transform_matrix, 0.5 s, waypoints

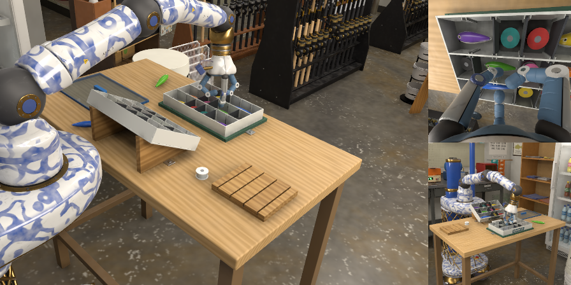R 671 8 51, -12 -19 -97, 49 84 -23, 9, tips 0 0 146, 16 10 108, -16 9 109. Base. Camera -218 -768 647, 63 56 -53, 69 -72 6
matrix: -0.861 0.494 -0.118 0.671 0.508 0.839 -0.194 0.008 0.004 -0.227 -0.974 0.051; gripper: 0.009; thumb: 0.000 0.000 0.146; index: 0.016 0.010 0.108; middle: -0.016 0.009 0.109
base: 0.000 0.000 0.000

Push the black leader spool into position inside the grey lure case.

matrix: -0.860 0.497 -0.114 0.672 0.510 0.838 -0.197 0.006 -0.002 -0.227 -0.974 0.037; index: 0.017 0.010 0.108; middle: -0.017 0.009 0.109
